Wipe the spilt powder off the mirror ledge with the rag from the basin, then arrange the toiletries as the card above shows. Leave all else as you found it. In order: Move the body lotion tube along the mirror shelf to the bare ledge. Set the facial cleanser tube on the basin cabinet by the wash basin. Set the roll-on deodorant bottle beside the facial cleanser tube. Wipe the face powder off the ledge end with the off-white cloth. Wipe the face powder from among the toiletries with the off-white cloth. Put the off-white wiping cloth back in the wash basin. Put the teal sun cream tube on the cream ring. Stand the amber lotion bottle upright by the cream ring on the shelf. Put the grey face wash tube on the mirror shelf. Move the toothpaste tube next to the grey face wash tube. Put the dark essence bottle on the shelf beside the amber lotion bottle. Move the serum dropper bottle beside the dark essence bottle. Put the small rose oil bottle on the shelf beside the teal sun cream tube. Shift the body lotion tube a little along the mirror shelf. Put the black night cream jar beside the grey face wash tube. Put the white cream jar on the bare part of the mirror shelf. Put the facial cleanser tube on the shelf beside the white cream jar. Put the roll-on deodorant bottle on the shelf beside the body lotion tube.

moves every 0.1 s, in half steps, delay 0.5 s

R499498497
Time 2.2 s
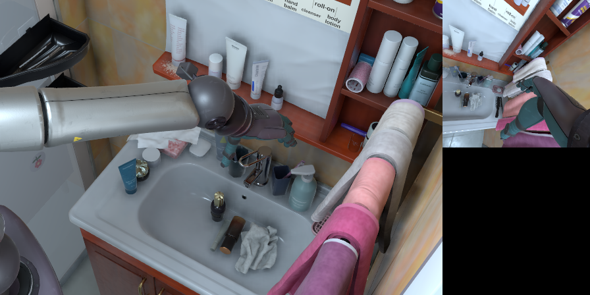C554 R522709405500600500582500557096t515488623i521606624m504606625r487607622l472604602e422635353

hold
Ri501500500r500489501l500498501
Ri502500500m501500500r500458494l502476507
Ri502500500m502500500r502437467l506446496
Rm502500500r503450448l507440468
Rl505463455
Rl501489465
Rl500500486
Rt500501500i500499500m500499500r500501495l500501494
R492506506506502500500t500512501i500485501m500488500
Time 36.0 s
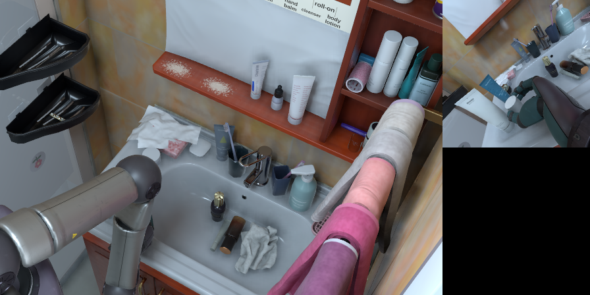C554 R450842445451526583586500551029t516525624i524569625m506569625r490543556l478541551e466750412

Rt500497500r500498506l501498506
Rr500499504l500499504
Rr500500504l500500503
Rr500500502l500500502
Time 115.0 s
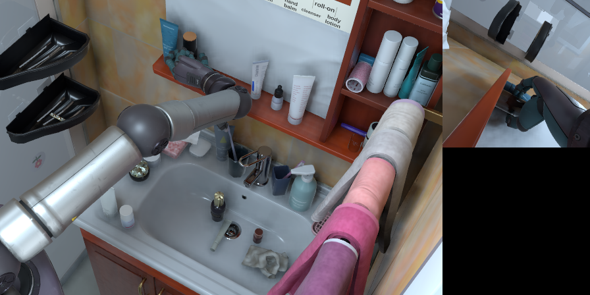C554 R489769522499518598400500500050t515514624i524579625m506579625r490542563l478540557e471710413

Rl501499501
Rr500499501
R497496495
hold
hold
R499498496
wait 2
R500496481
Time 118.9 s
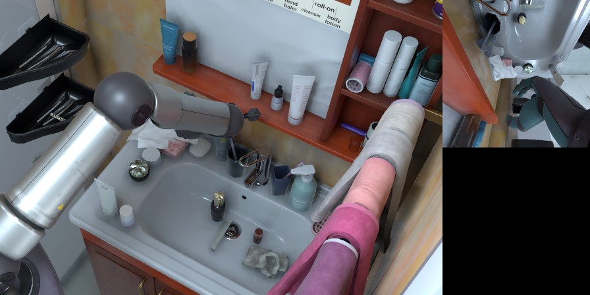C554 R488784490453517587491597476050t515514624i524579625m506579625r490540566l479539560e464684408

R501512496508472456500
R501512496508470456500
R501512496506470456500
R501512496506470456500
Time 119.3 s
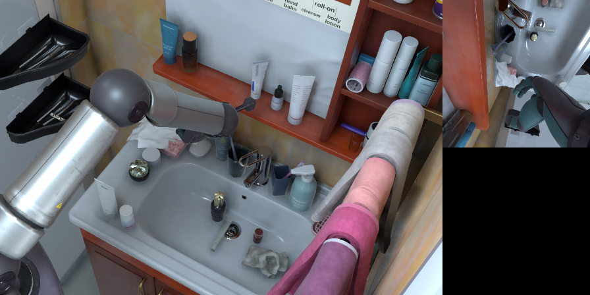C554 R488786489446525580518597482050t515514624i524579625m506579625r490540566l479539560e463683409

R503512499506470456500e490496505
R501512498506470456500
R500512500503470457500
R500512500503470457500
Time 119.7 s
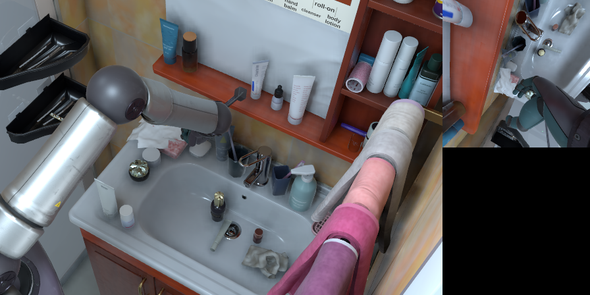C554 R488789488440535572542590491050t515514624i524579625m506579625r490540566l479539560e462681409

R500512500502470456500
R500512500502470456500
R500510500502470456500
R499510502502468456500
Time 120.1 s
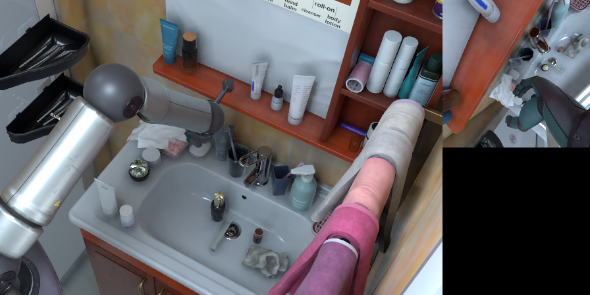C554 R489792488439547564563578503050t515514624i524579625m506579625r490540566l479539560e461681409

R499510502500468456500
R499512502500468456500
R499512502498470455500
R499512502497470457500
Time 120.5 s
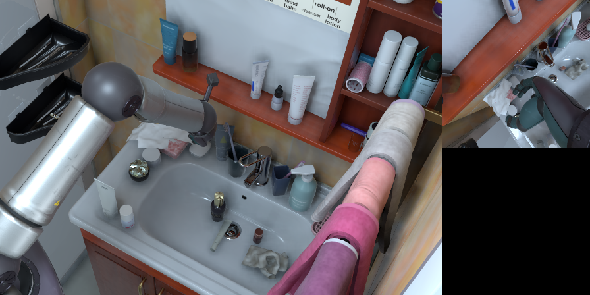C554 R489795488442561554578561515050t515514624i524579625m506579625r490540566l479539560e461680409

R499510502497470457500
R499512504497470457500
R499512504497470457500
R497512503495470456500
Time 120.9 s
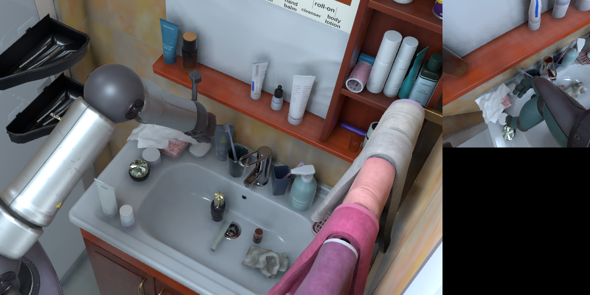C554 R489797489449574545586541530050t515514624i524579625m506579625r490540566l479539560e463680407

R497512503495470456500
R497512503493470456500
R498512506493472456500
R498512506493472456500
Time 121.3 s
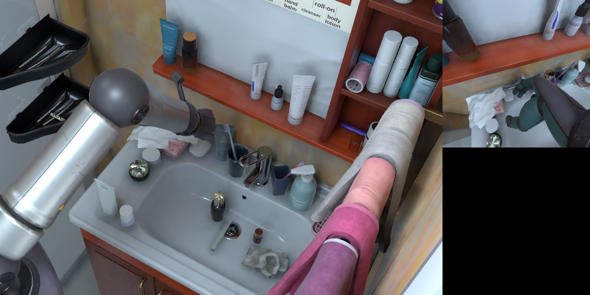C554 R490800489461585536587521544050t515514624i524579625m506579625r490540566l479539560e465682406

R496514505491472455500
R496514505491472455500
R498514506491472455500
R498514506491472455500
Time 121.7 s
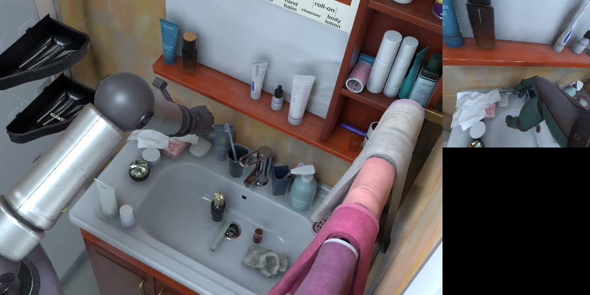C554 R490802490477593528582502557050t515514624i524579625m506579625r490540566l479539560e465684407

R498514506490474455500
R498514506490474455500
R496514507490474455500
R498516506488474454500
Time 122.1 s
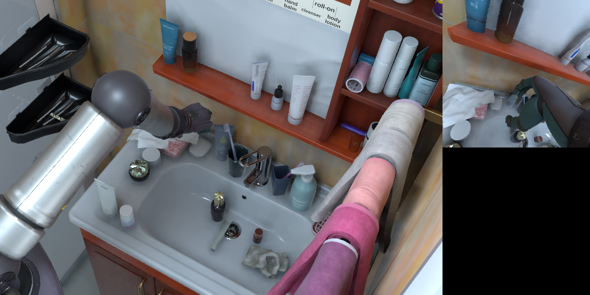C554 R491805491497597522571487569050t515514624i524579625m506579625r490540566l479539560e463686411

R498516506488476454500e462528540
R498516506488476454500e462532540
R500516506488476454500e460534540
R500518506486478453500e455536540
